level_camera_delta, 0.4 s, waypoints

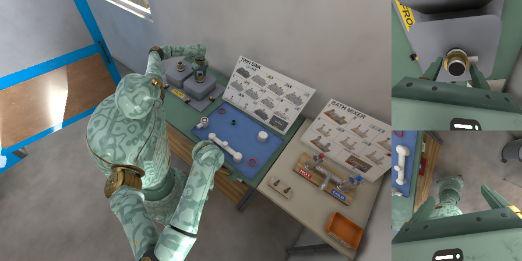R 21 686 236, 0 100 0, -9 0 -100, 110. L 8 922 1116, 0 100 1, 87 0 50, 66. Base. Camera 1067, -2 83 56, 100 3 0

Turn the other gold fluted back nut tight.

R500500500 L500500500500434500487 B501499500
